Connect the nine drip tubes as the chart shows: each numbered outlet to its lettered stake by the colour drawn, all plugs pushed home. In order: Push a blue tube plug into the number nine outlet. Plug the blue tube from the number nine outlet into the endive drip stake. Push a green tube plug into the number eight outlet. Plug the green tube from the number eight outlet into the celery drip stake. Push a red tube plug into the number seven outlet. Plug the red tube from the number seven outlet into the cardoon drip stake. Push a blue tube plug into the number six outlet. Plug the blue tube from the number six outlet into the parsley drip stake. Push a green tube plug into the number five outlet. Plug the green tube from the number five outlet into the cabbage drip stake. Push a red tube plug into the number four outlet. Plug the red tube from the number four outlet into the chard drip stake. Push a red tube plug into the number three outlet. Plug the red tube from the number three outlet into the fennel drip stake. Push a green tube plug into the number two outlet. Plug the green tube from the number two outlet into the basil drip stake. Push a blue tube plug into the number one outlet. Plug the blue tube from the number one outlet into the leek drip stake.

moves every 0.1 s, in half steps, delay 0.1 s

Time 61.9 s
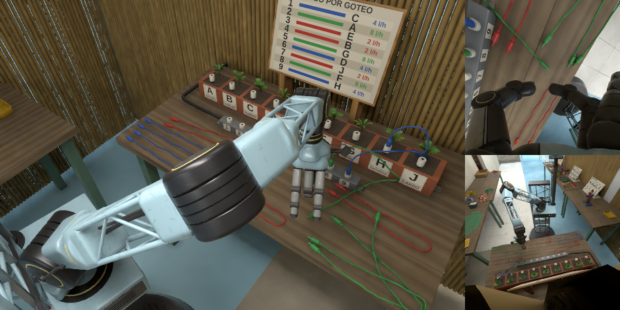C546 R547709414508599485482487403022t500476658i530625657m500521660r470624657e491601328

R515530485500450504500
R511528488502450505500
R508528493501452507500
R506528492501454507500
R505530494500456509500
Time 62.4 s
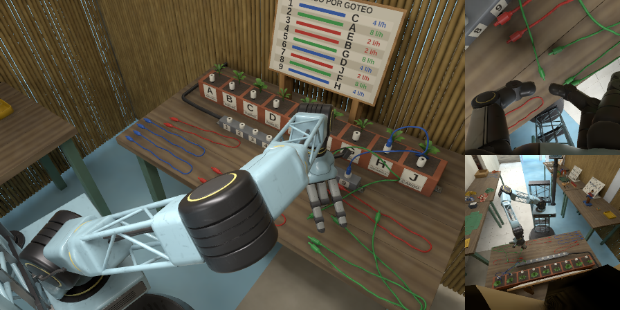C546 R550716411509599489523487403022t500476658i530625657m500521660r470624657e494609322

R505528496500464509500
R504528497499472506500
R501524498500482504500
R498520499499490502500
R501512498500496500500
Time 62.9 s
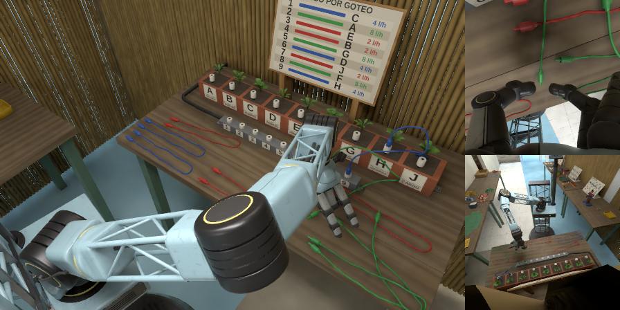C546 R551723410505599491551489415022t500476658i530625657m500521660r470624657e499617319

hold
hold
hold
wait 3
R500508500
R499518497
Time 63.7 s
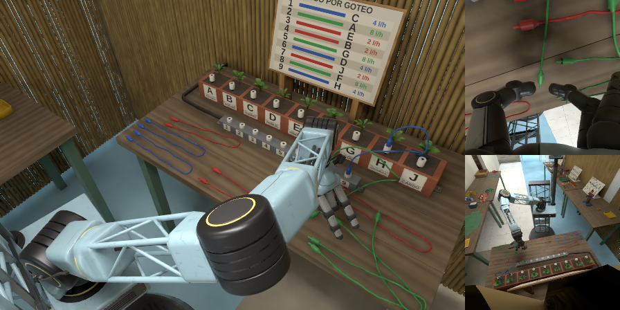C546 R551725410506599491553489416022t500476658i530625657m500521660r470624657e499618319

R499534497
R499542497
R498542499
R498534499
R500524500
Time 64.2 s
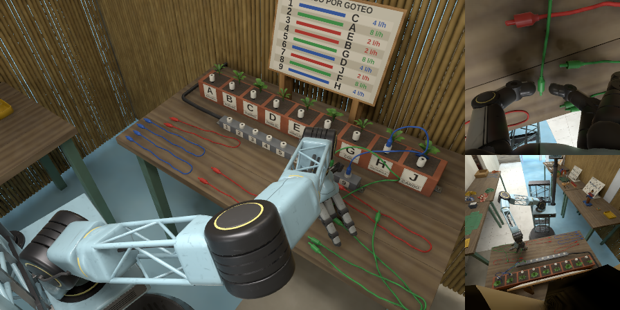C546 R551734409505599491553489416022t500476658i530625657m500521660r470624657e501621319

R499516502
hold
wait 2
Rt500502501m500496500
Rt500504501m500495500
Rm500495500
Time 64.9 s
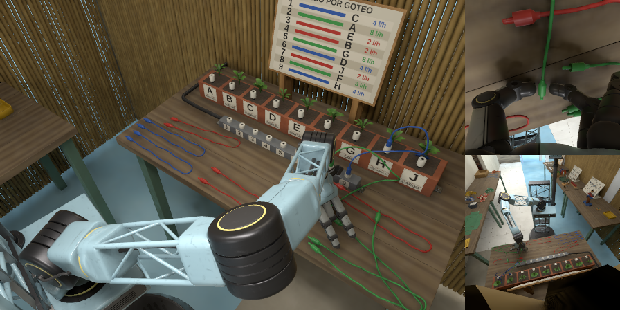C546 R551736409505599491553490416021t500477657i530625657m500521660r470624657e502623319

Rt500504501m500495500
Rm500495500
Rt500503501m500495500
Rt500500499m500497498
Rt500504497i500496503m500492495r500495504
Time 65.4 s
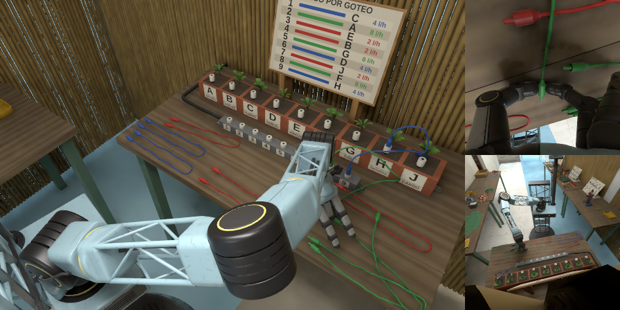C546 R551736409505599491553490416010t500481658i530625657m500515661r470624657e502623319

Rt500507495i500493506m500486491r500493506
Rt500509495i500493506m500485491r500493506
Rt500510495i500492506m500485492r500492506
Rt500509496i500492506m500487494r500492506
Ri500492506r500492506
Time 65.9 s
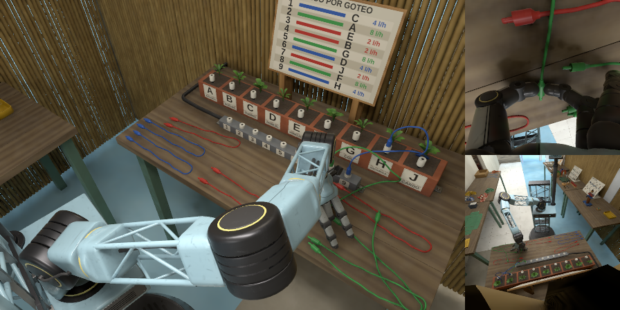C546 R551737409505599491553489416006t500482656i530617663m500512658r470617663e502623319

Ri500492505r500492505
Ri500492505r500492505
R503492499501502498500i500493504r500492505
R504476500500504496500i500493504r500492505e495490497
R513452500498510490500
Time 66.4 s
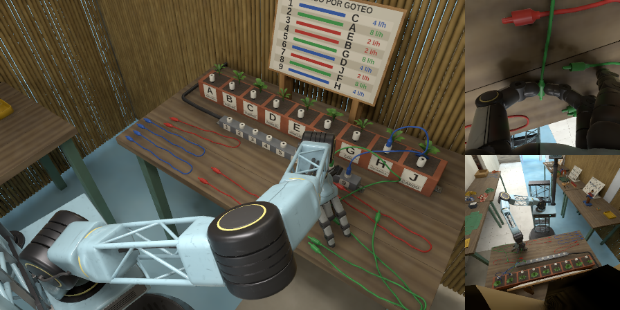C546 R551736409506599491553489416006t500483657i530606671m500512659r470605671e502623319

R526428502499520481500t500510496i500495502m500486493r500497502
R541408504500528470500
R549398505502532462500i500497501
R555398511504532459500
R558400515504532457500t500509495i500498501m500485492r500501499e458434532
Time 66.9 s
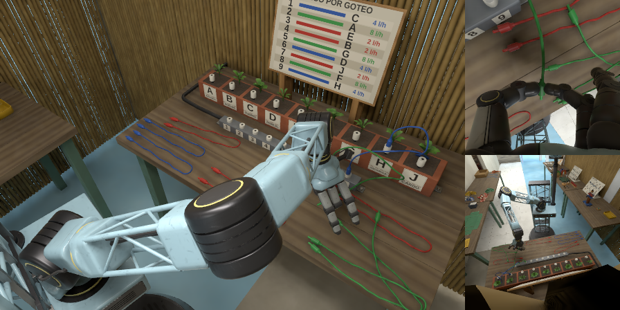C546 R559717410523597488533481407006t500483658i530599674m500512660r470600675e494608322

R558402519507530456500
R558404524508526455500
R555408529507524452500r500499500
R551416536507522452500
R547424543508518450500r500497501e485472555
